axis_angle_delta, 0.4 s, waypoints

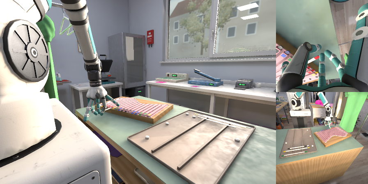R 386 448 39, 4 1 -100, -28 96 0, 17, tips 0 -16 147, 112 -37 129, 9 13 146, -10 13 146, -112 -37 129. Base. Camera 100 -234 299, 62 75 -21, 77 -64 -2

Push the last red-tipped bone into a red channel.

position: 6.2 1.7 0.1; rotation: 0.08 -0.97 0.22 0.3; gripper: 1.7; thumb: 0.0 0.0 0.0; index: 0.0 0.0 0.0; middle: -0.1 -0.1 0.0; ring: 0.0 0.0 0.0; little: 0.1 0.0 0.1
base: 0.0 0.0 0.0
